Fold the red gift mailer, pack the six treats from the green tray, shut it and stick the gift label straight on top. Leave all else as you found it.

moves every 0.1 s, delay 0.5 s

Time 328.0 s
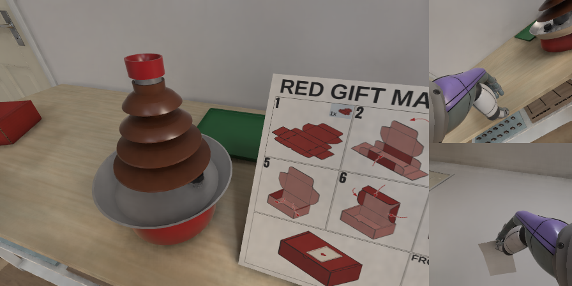C537 R577474308479537590494407536000t515543623i520554624m504553625r487551621e626526208 L383558292503600508469509405031t515476624i521430625m504430625r487429622e384511193

B503537504
B503537504
B503538504
B503540504
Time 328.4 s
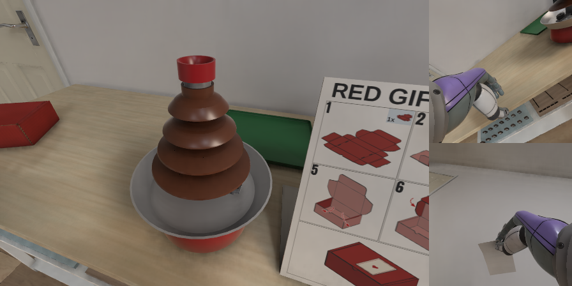C537 R577474308479537590494407536000t515543623i520554624m504552625r487551621e624526208 L383558292503600508469509405031t515476624i521430625m504430625r487429622e382511193

B503540504
B503540504
B503539504
B503541504
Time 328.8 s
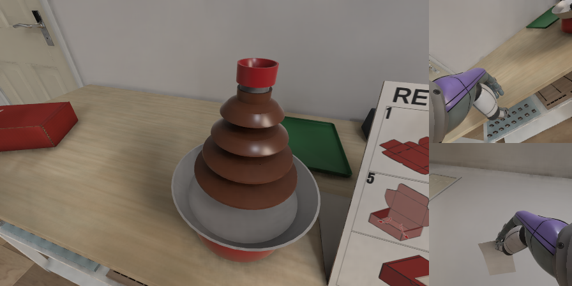C537 R577474308479537591494407536000t515543623i520554624m504552625r487551621e626526208 L383558292503600508469509405031t515476624i521430625m504430625r487429622e384511193

B503541504
B503542505
B503541505
B503542505
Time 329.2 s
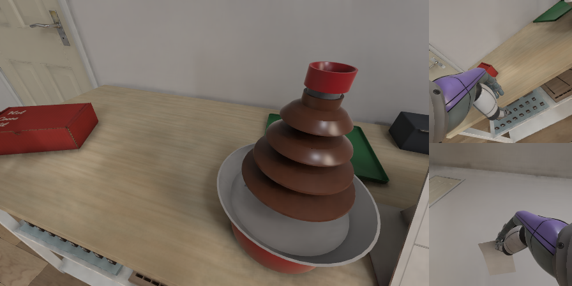C537 R577474308479537590494407536000t515543623i520554624m504552625r487551621e625526208 L383558292503600508469509405031t515476624i521430625m504430625r487429622e382511193

B503541504
B503541504
B503541504
B503542504
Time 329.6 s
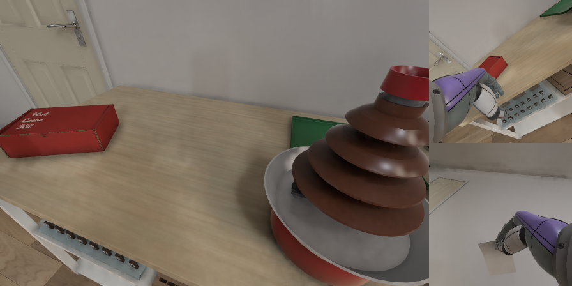C537 R577474308479537591494407536000t515543623i520554624m504552625r487551621e626526208 L383558292503600508469509405031t515476624i521430625m504430625r487429622e384511193

B503540504
B503541505
B503540505
B503540504
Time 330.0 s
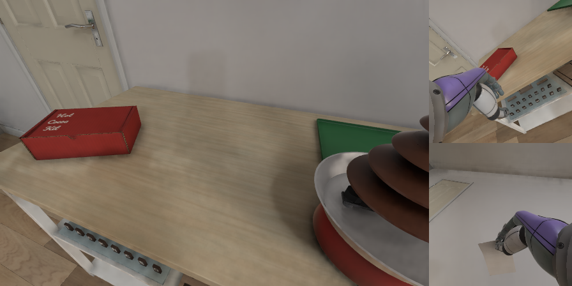C537 R577474308479537591494407536000t515543623i520554624m504552625r487551621e626526208 L383558292503600508469509405031t515476624i521430625m504430625r487429622e384511193

B503539504
B503539504
B503538504
B503538504
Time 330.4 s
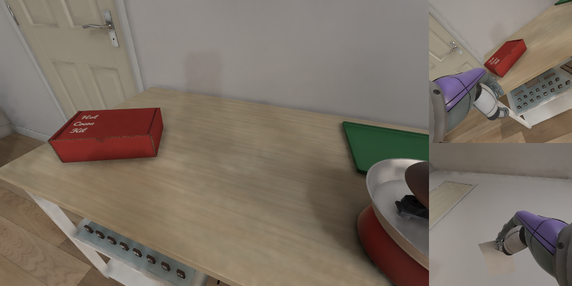C537 R577474308479537590494407536000t515543623i520554624m504552625r487551621e626526208 L383558292503600508469509405031t515476624i521430625m504430625r487429622e384511193

B503537504
B503536504
B502535504
B502534504
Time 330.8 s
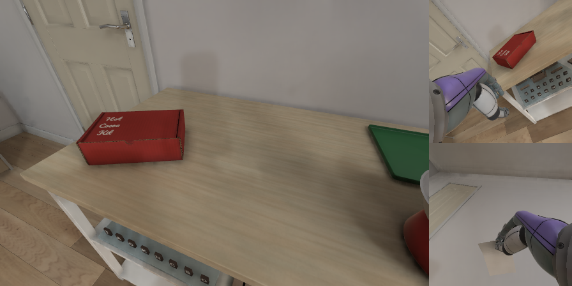C537 R577474308479537590494407536000t515543623i520554624m504552625r487551621e624526208 L383558292503600508469509405031t515476624i521430625m504430625r487429622e382511193

B503533503
B503533503
B502532503
B502531504
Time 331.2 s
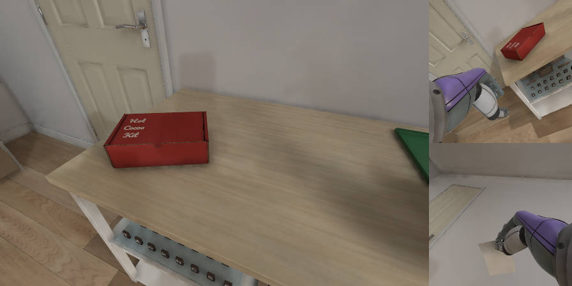C537 R577474308479537590494407536000t515543623i520554624m504552625r487551621e626526208 L383558292503600508469509405031t515476624i521430625m504430625r487429622e384511193

B502530504
B502529503
B502528502
B502526503
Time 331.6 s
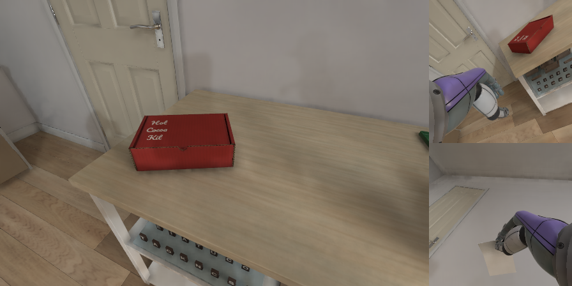C537 R577474308479537590494407537000t515543623i520554624m504552625r487551621e626525208 L383558292503600508469509405031t515476624i521430625m504430625r487429622e384511193

B502525503
B502524503
B502523502
B502522502
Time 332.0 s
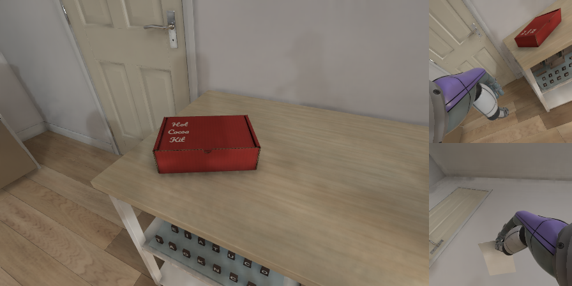C537 R577474308479537590494407536000t515543623i520554624m504552625r487551621e624526208 L383558292503600508469509405031t515476624i521430625m504430625r487429622e382511193

B502521502
B501519502
B501517502
B501516502
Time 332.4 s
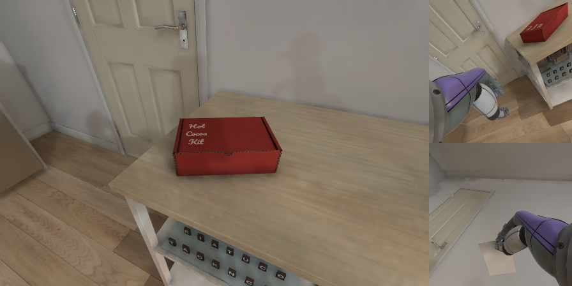C537 R577474308479537590494407536000t515543623i520554624m504552625r487551621e625526208 L383558292503600508469509405031t515476624i521430625m504430625r487429622e383511193

B501515502
B501513501
B501512501
Rt501505498m500497498 B501510501
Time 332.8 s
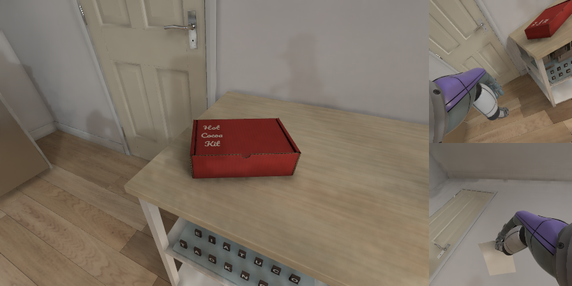C537 R577474308479537590494407536000t515543623i520554624m504552625r487551621e625526208 L383558292503600508469509405031t515476624i521430625m504430625r487429622e383511193

B501509501
B501507501
B500506501
B500504500
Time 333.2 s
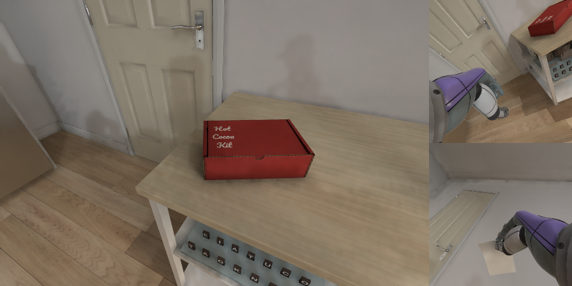C537 R577474308479537591494407536000t515543623i520554624m504552625r487551621e625526208 L383558292503600508469509405031t515476624i521430625m504430625r487429622e383511193

B500502500
hold
hold
hold
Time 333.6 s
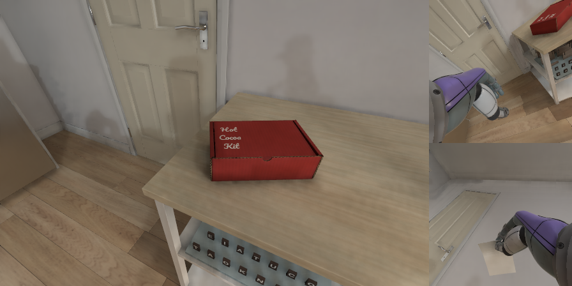C537 R577474308479537590494407536000t515542623i520554624m504552624r487551621e625526208 L383558292503600508469509405031t515476624i521430625m504430625r487429622e382511193

hold
R494509507498498503500 L512485511501505499500
R489518514496497506500 L526472522502510499500
R487523517495497507500 L535474527502512499500
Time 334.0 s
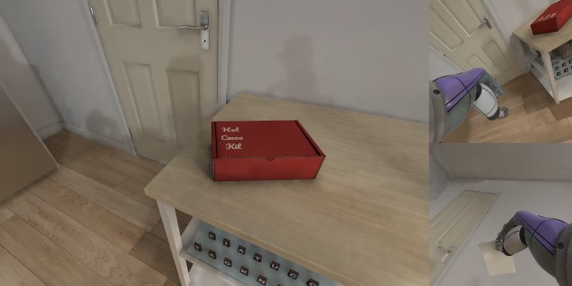C537 R577474308479537590494407536000t515542623i520554624m504552624r487551621e624526208 L383558292503600508469509405031t515476624i521430625m504430625r487429622e382511193

R487523516496497507500 L540480526501512500500
R487522516496496508500 L544485526501512500500
R487522516496496507500 L546490525500511500500
R487523516495497507500 L548493525500511499500
R487522515495497507500 L548495525500510500500
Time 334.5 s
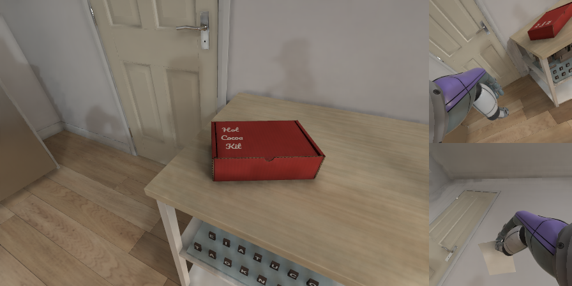C537 R574478311475538589498408539000t515542623i520554624m504552624r487551621e624525210 L388552297504599509462510408031t515476624i521430625m504430625r487429622e380511198

R487522515496496507500 L547497524500510500500
R488522515497497506500 L546499523499510500500
R488522514496497506500 L546500522499509500500e513561577
R487523514496497506500 L547500523500509500500
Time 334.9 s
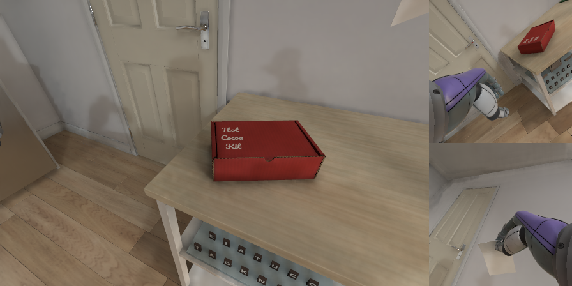C537 R568488317466541585505411545000t515542623i520554624m504552624r487551621e624526214 L407545308506599509447511416031t515476624i521430625m504430625r487429622e376513214

R487524514496497506500 L550500524500510501500
R488524514496497507500 L551502523499510501500
R487523515496497507500 L551503522499510501500
R487524514496497506500 L550503522499509501500
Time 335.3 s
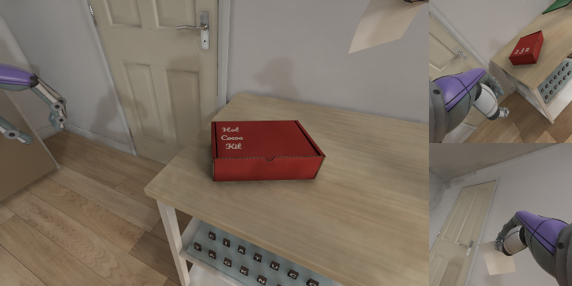C537 R562497324458542580512415551000t515542623i520554624m504552624r487551621e624527219 L428544318507600507434509425031t515476624i521430625m504430625r487429622e374527239

R488524513496497506500 L548504521499509501500
R488523513497497506500t500506498m500499500 L549504521499509501500
R487524514497497506500 L550505522499509501500
R487525514496497506500 L550505522499509500500
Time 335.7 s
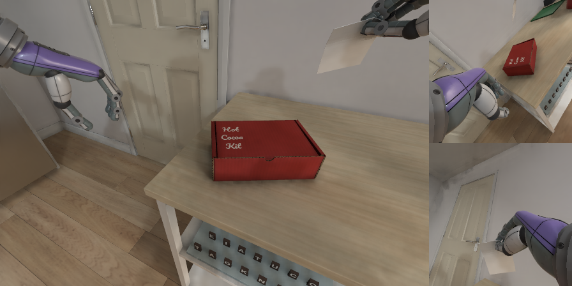C537 R557506329451542576516419556000t515542623i520554624m504552624r487551621e623529225 L446544327507600505426508434031t515476624i521430625m504430625r487429622e387543269

R487524513496497505500 L549506521499509500500
R487524512497498505500 L548506521500508501500
R488524513497498506500 L548506521500508501500
R487525513497497506500 L550507522499509501500
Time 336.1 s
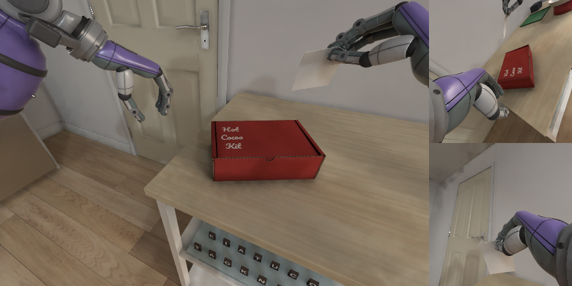C537 R551516335443542571522424562000t515542623i520554624m504552624r487551621e622534233 L467545336505600501417505445031t515476624i521430625m504430625r487429622e405545287

R487525513497497505500e491516513 L549508521499509500500
R488524512497498505500 L547507521499508500500
R492516508498499503500 L531504514500505500500
L511502505
